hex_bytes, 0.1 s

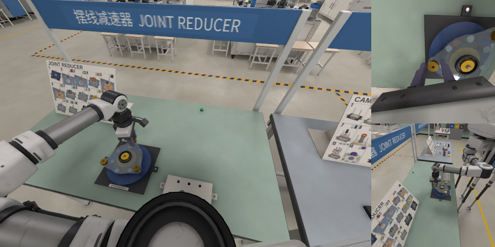R -238 531 370, 0 100 0, 6 0 -100, 35. Base. Head -9 49. Camera 1415, 0 75 66, 100 0 0

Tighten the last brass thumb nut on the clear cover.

8008008008027FF586AF8800800800800800
